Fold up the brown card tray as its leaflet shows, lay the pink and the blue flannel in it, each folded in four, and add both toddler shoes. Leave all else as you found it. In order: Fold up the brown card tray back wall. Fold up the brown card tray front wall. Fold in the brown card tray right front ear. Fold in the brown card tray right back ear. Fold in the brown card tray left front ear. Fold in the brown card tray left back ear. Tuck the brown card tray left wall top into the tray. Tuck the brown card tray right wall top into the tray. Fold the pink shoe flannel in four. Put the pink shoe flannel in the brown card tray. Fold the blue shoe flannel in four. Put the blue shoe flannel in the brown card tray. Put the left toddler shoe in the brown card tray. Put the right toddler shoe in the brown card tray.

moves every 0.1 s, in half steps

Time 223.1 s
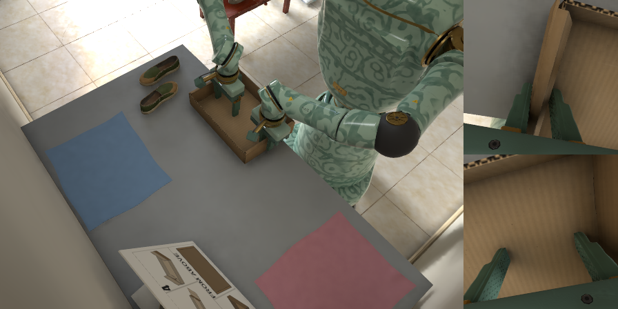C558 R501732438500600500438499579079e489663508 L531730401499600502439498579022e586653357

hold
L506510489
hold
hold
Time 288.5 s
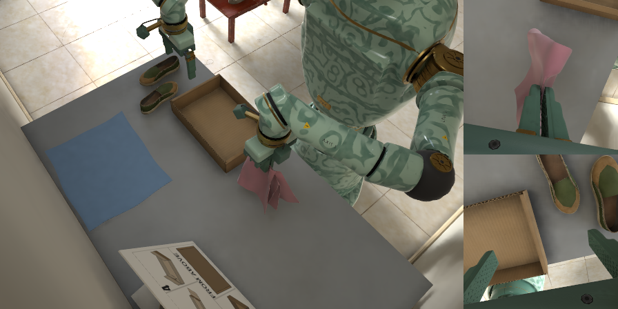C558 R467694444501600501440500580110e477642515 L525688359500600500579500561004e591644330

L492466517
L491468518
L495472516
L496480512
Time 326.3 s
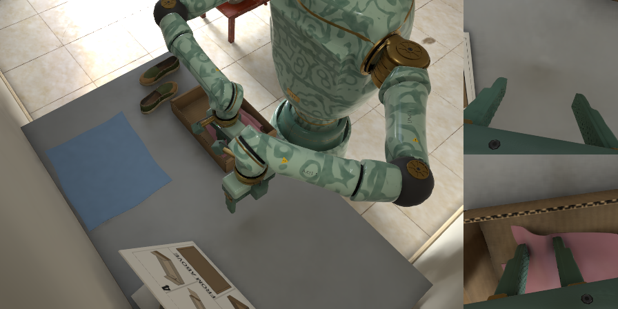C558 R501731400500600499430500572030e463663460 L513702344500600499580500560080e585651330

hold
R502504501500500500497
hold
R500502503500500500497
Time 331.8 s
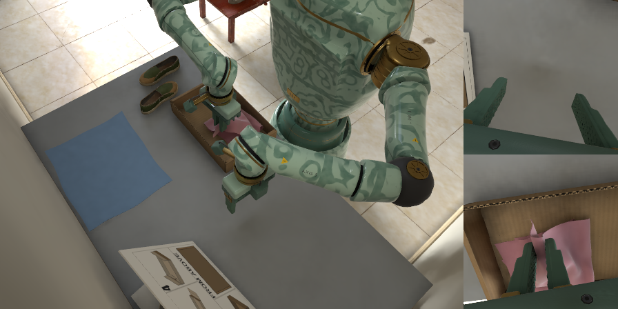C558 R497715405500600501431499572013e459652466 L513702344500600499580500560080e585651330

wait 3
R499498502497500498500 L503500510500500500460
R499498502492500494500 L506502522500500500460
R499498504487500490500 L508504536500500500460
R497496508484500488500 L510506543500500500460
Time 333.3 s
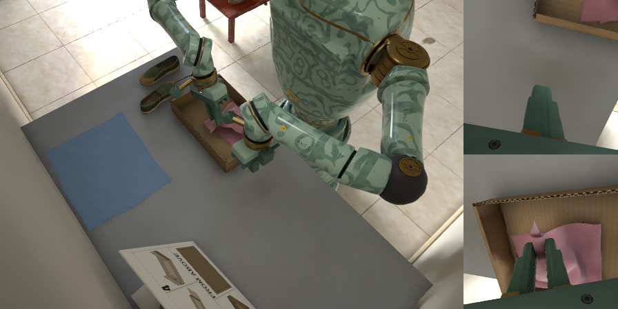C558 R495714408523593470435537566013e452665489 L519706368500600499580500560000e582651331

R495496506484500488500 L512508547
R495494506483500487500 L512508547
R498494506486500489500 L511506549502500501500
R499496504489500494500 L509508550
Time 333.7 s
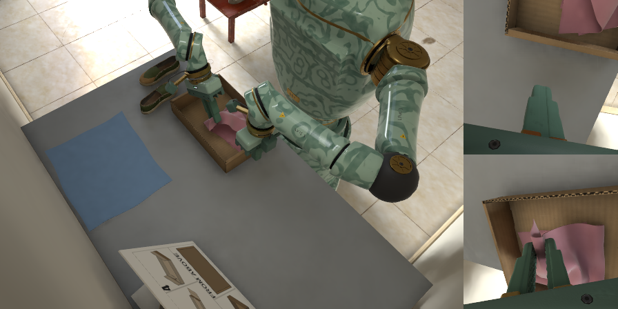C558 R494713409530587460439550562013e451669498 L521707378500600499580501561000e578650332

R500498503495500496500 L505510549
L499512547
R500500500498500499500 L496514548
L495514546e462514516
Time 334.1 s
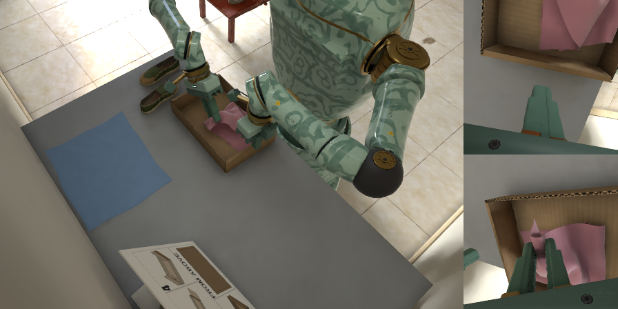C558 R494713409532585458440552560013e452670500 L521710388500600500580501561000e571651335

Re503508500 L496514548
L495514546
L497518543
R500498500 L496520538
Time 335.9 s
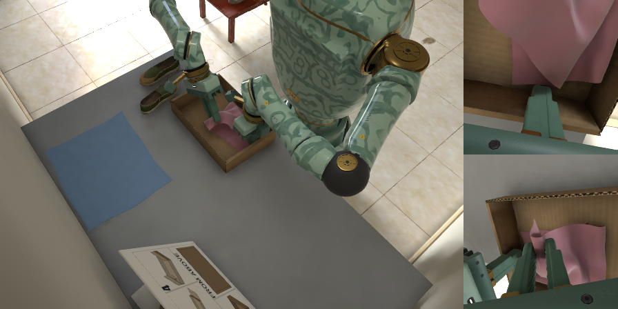C558 R494713409532585458440553560013e452671500 L520726400500600500580500560000e562662340

L500528500
L500522500500500500500
L502516501
L502508501
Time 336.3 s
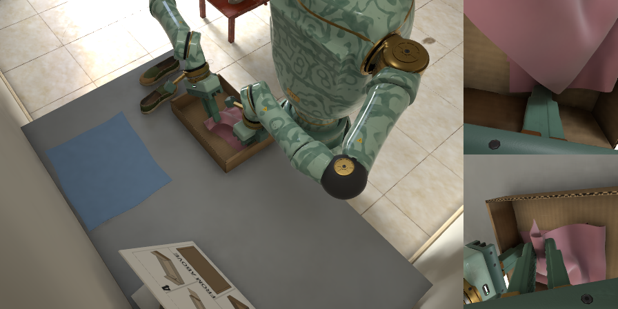C558 R494713409532585458440553560013e452671500 L520731399500600500580500560000e562666340

L502506501
L502504501
hold
L502502501
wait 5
L500502500
L498502499
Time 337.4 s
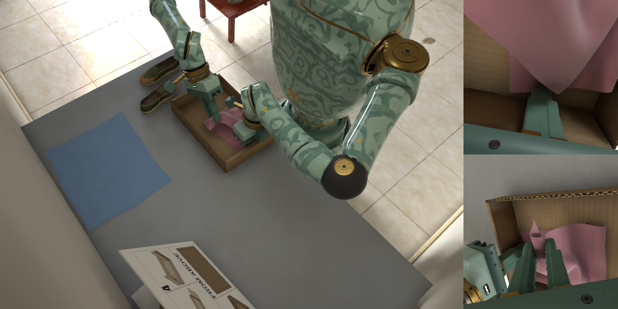C558 R494713409532585458440553560013e452671500 L520731399500600500580500560000e562666340

L496502499
L492502497
L491500495
L491502495
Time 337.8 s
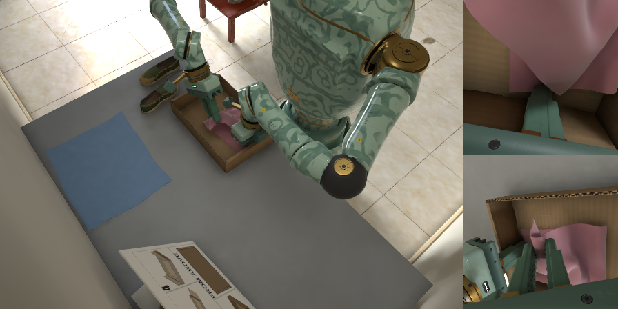C558 R494713409532585458440553560013e452671500 L519731399500600500580500560000e562666340

L491502495
L491502495
L489502494
L489502494
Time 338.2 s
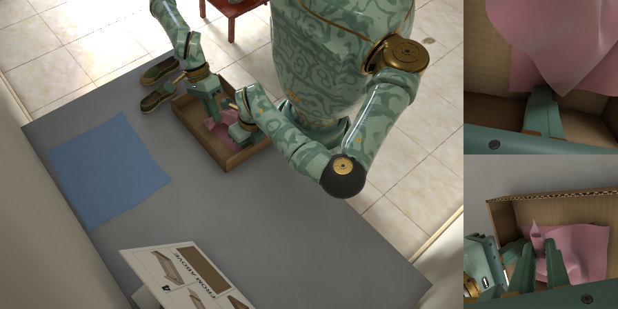C558 R494713409532585458440553560013e452671500 L517731398500600500580500560000e561666341

L488502496
L490500497
L491502495
L489502494
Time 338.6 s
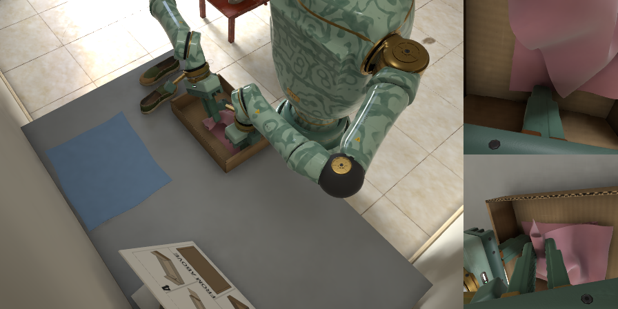C558 R494713409532585458440553560013e452671500 L514731397500600500580500560000e560666341

L491502495
L491502495
L491502495
L489502494
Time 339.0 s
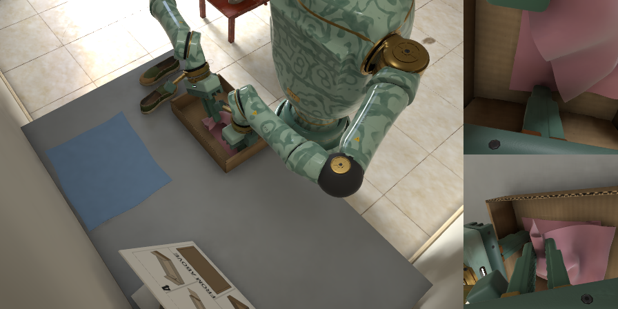C558 R494713409532585458440553560013e452671500 L512731396500600500580500560000e560666341

L491502495
L494502498
L496502499
hold
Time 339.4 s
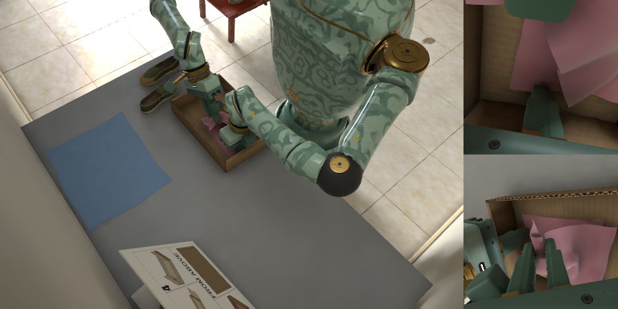C558 R494713409532585458440553560013e452671500 L511731396500600500580500560000e559666342

hold
hold
L500492500
L503482500
L504464498
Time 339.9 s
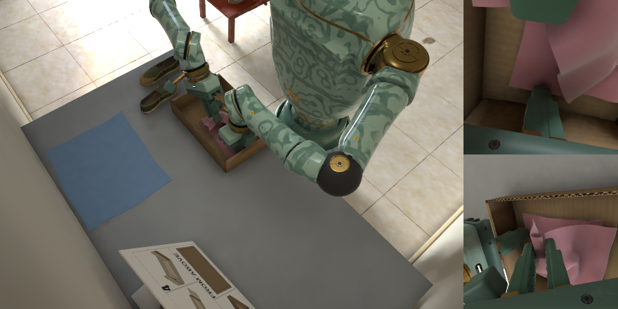C558 R494713409532585458440553560013e452671500 L511729395500600500580500560000e559665341

L505446496
L505430496
L505424494
L509446482
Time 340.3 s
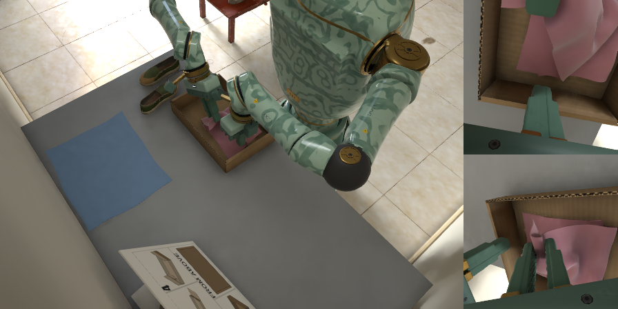C558 R494713409532585458440553560013e452671500 L512716394500600500580500560000e561655340

L516472469
L526482450
L533480434
L535478428
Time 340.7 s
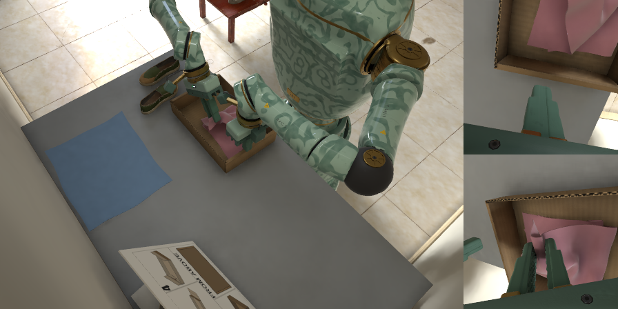C558 R494713409532585458440553560013e452671500 L516711384500600500580500560000e570651335

L535478428500500500500
L536476427
L536476427
L535478428
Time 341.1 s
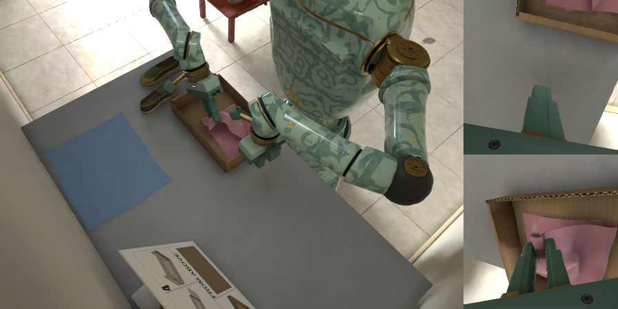C558 R494713409532585458440553560013e452671500 L523706368499600500580500560000e586650330

L532480432
L527482442
L520486460
L511492479
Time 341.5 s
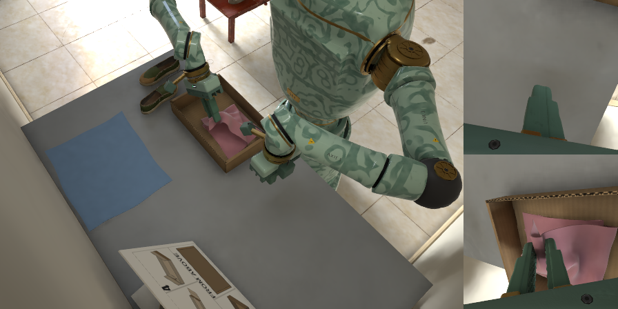C558 R494713409532585458440553560013e452671500 L529702356500600500580500560000e597649329

hold
hold
hold
R503500500503500502500
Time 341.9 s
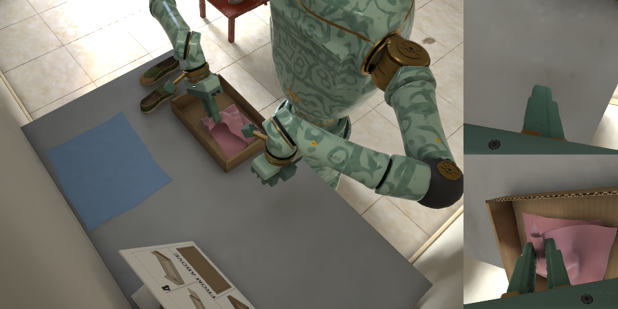C558 R494713409532585458440552560013e452671500 L529702355500600500580500560000e598649329

R507500498508500506500
R511502496511498509500
R514502495513498510500
R514504495514498511500
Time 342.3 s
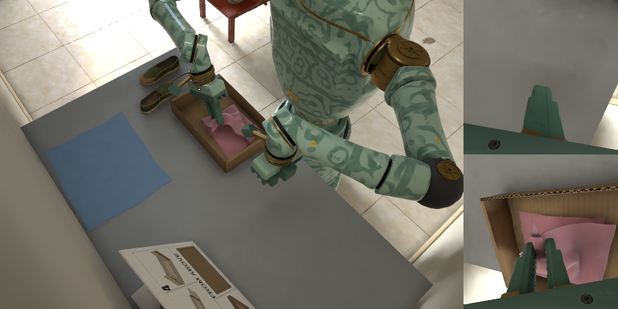C558 R496713408527590466436543563013e452669494 L529702355500600500580500560000e598649329

R512502497515498514500
R514502495515498514500
R514502495516498512500
R514502495514498511500
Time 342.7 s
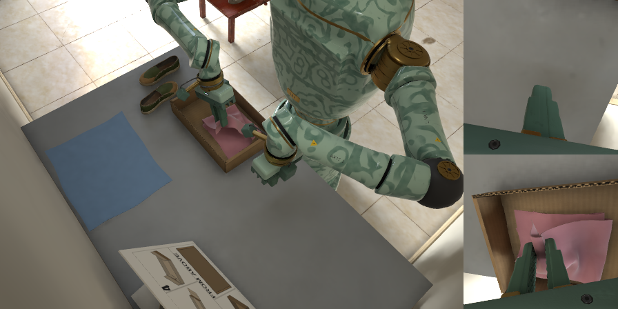C558 R499714407519595476432530567013e453664484 L529702355500600500580500560000e598649329

R514502495514500511500
R514502495516500512500
R514500495516498512500
R514500495514498511500
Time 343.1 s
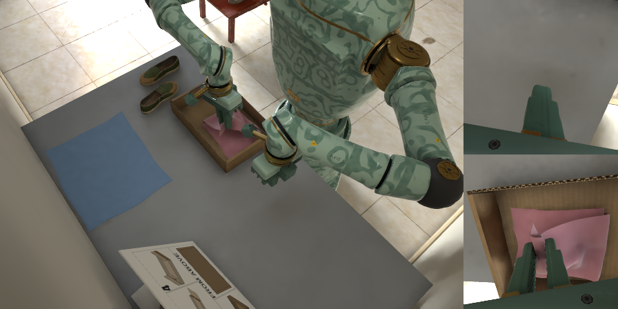C558 R501714406511599487429517569013e455659474 L529702355500600500580500560000e598649329

R514502495513498513500
R514502495513498513500
R512500497514498511500
R510500497513498510500
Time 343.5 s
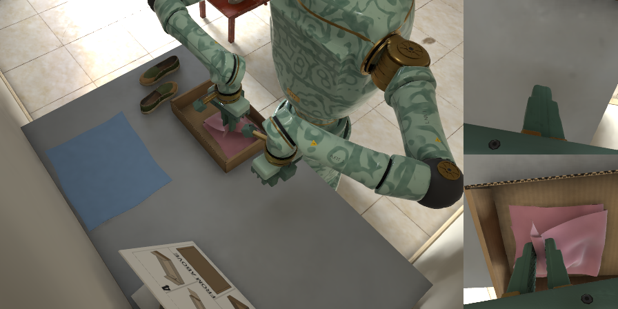C558 R504715404502600497427504569013e459654466 L529702355500600500580500560000e598649329

R507500498510498507500
R504498498
hold
hold
R503504502
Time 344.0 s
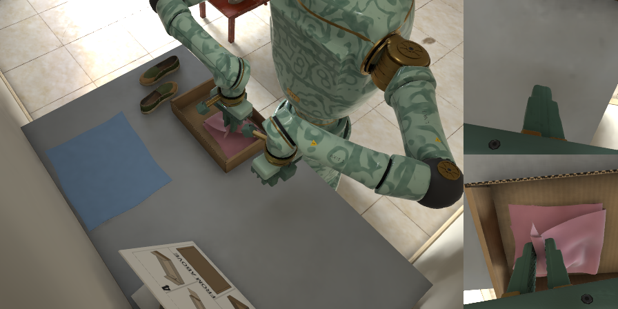C558 R504715404500600500427500568013e462652462 L529702355500600500580500560000e598649329

R504508501
R506512499500498500500
R506516499500496500500
R507518500
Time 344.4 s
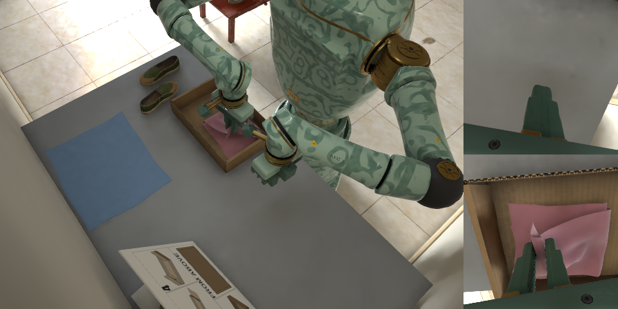C558 R505718404500600501426500567013e462654461 L529702355500600500580500560000e598649329

R507518500500498500500
R506518499500498500500
R504518498500498500500
R503518500
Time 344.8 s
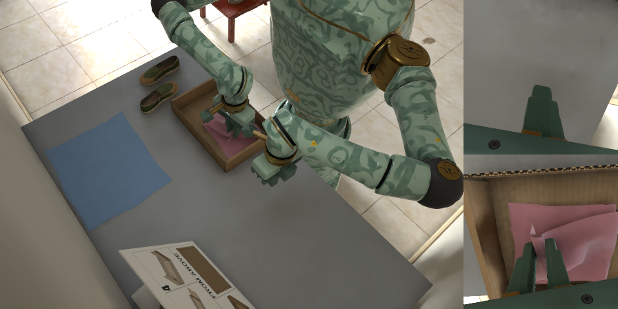C558 R506722404500600501425500566013e463656460 L529702355500600500580500560000e598649329

R500518500
R497518500
R498518499
R498518499
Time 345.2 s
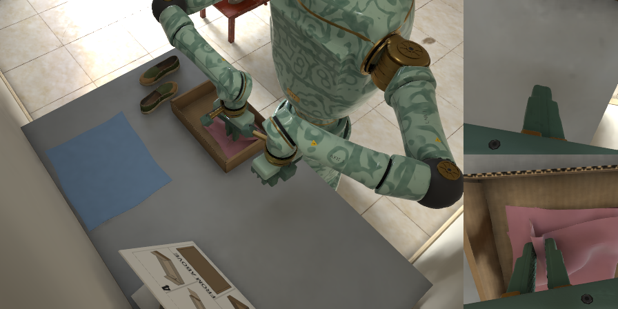C558 R506726404500600501425500566013e463659460 L529702355500600500580500560000e598649329

R498518499e500518500
R500514500e499516502
R500510500
hold
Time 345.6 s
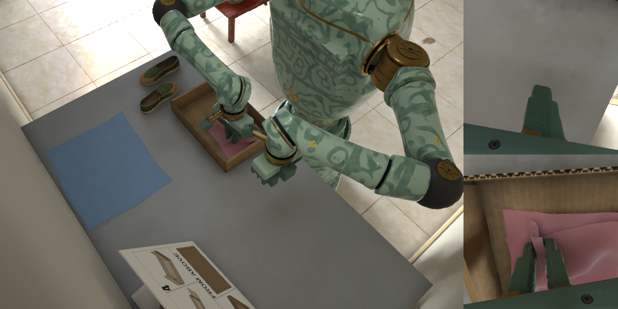C558 R506729403500600501425500566013e463661460 L529702355500600500580500560000e598649329

hold
hold
R500500500500500500532
hold
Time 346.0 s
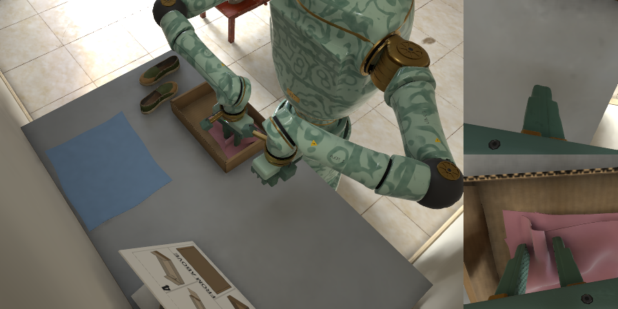C558 R506729403500600501425500566043e463661460 L529702355500600500580500560000e598649329

hold
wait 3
R502494501
R502490501
R500480500
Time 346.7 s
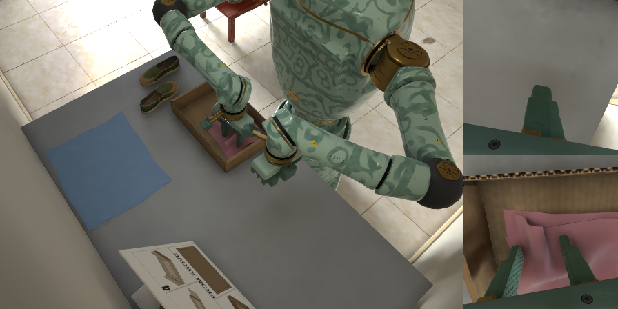C558 R506728403500600501425500566045e463661460 L529702355500600500580500560000e598649329

R499466502
R499450504
R497438508
R488444509
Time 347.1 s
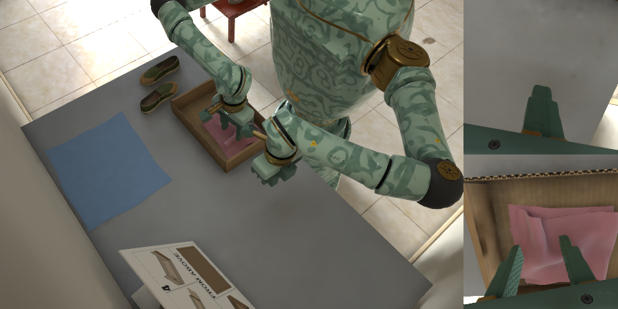C558 R505719404500600500425500566045e462655461 L529702355500600500580500560000e598649329

R477466510500502500500
R460482512500506500500
R442482516500510500500
R430478519500510500500
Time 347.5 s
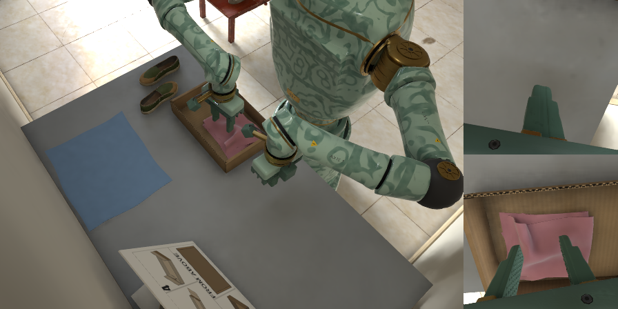C558 R497713406500600500428500569045e459650467 L529702355500600500580500560000e598649329

R427478520500510500500
R427478520500512500500
R428478518500512500500e484492543
R430478519502512501500e488492539
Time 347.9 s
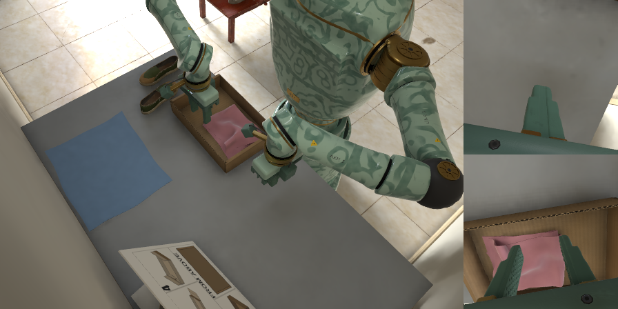C558 R481709410501600500434500575045e454648478 L529702355500600500580500560000e598649329

R429478521502512501500
R435478518500510500500
R449484514499508502500
R468490508
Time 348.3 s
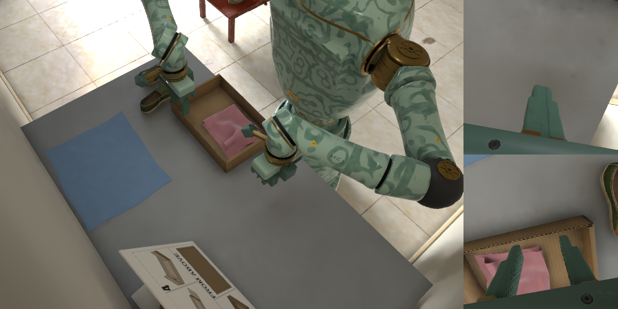C558 R468705414501600500439500579045e453645485 L529702355500600500580500560000e598649329

hold
hold
hold
R500498500
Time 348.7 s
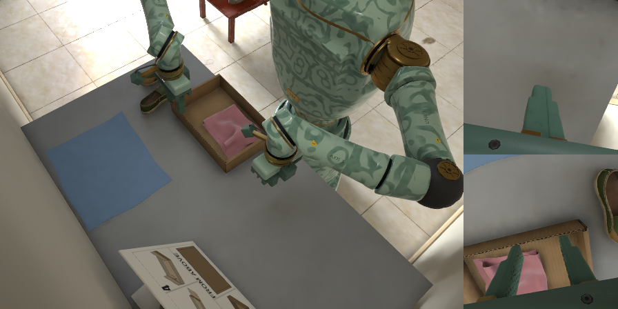C558 R466704414500600500440500580045e453645486 L529702355500600500580500560000e598649329

R498500499500500500540
R491504495500502500540
R481510488500500500540
R469518481500500500530
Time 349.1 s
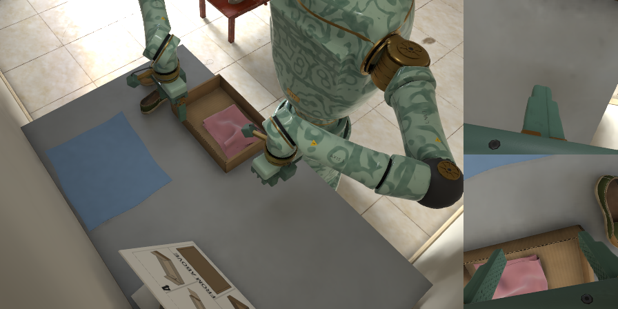C558 R463706413500600500440500580102e453645485 L529702355500600500580500560000e598649329

R460524477
R455526473
R454526472
R455526473
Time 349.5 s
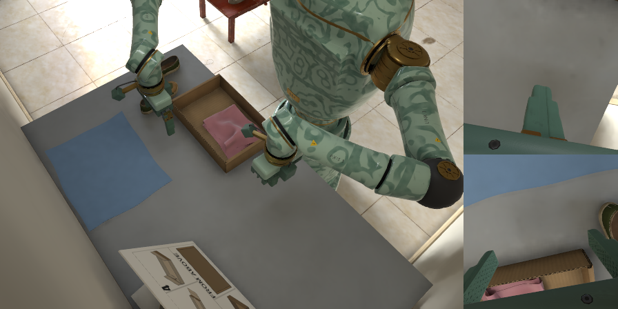C558 R453711407500600501440499580110e454648479 L529702355500600500580500560000e598649329

R455528473
R457532474
R458534476
R460536477
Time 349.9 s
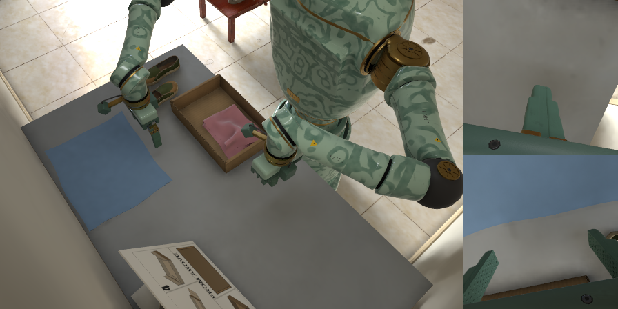C558 R444719402500600501440499580110e456652473 L529702355500600500580500560000e598649329

R460538477497500500500
R467542480
R474544485
R485540491
